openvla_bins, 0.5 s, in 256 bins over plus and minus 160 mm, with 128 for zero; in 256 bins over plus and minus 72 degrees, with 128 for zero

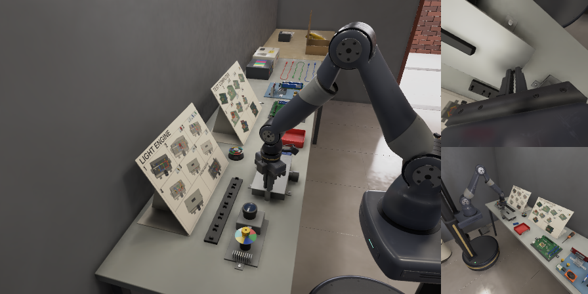R 168 138 1111, 1 85 53, 52 45 -73, 8. Base. Camera 771, -2 -85 -53

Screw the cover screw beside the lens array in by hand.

128 128 128 129 174 157 52 128 128 128
